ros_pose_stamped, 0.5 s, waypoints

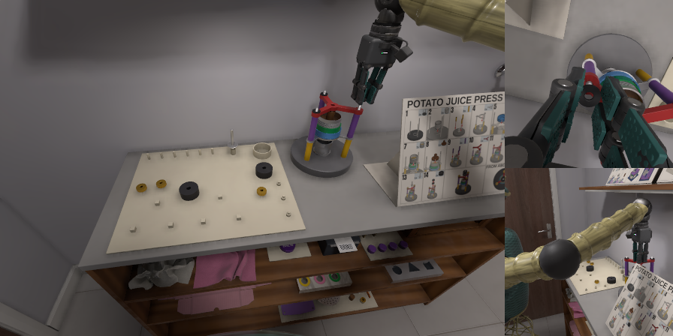R 745 -350 252, 0 0 -100, -7 100 0, 20. Base. Head -3 41. Camera 134 -5 526, 75 -4 -66, -5 -100 0
pose: {position: {x: 0.7451, y: -0.3499, z: 0.2523}, orientation: {x: 0.036, y: -0.999, z: 0.000, w: 0.001}}
gripper: {position: 0.0199}
base: {forward: 0.0000, left: 0.0000, turn_left: 0.000}
head: {pan: -0.049, tilt: 0.719}

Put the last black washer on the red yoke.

pose: {position: {x: 0.7451, y: -0.3499, z: 0.2443}, orientation: {x: 0.041, y: -0.999, z: -0.003, w: 0.001}}
gripper: {position: 0.0100}
